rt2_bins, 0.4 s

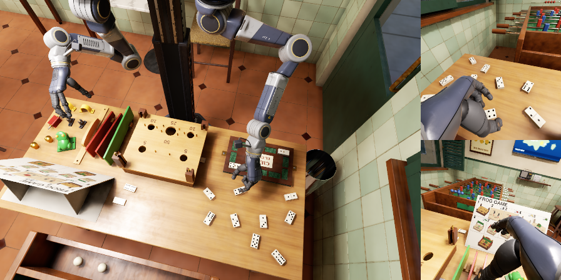R 330 -270 1054, 30 40 -87, 95 -23 22, 96, tips 15 -12 123, 21 106 124, 4 106 125, -13 107 122, -28 104 102. L 511 354 864, 24 -47 -85, -85 -52 5, 26, tips 15 -18 124, 16 -75 125, 6 -44 75, -10 -41 66, -21 -39 60. Base. Camera 833 253 1789, -48 -3 -88, -9 100 2

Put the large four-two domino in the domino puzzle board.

0 128 128 128 128 128 128 0 128 128 128 128 128 128 128 128 128 128 128 128 128 128 128 131 145 89 129 121 110 187 128 128 128 128 128 128 128 128 128 128 128 128 128 128 128 128 128 128
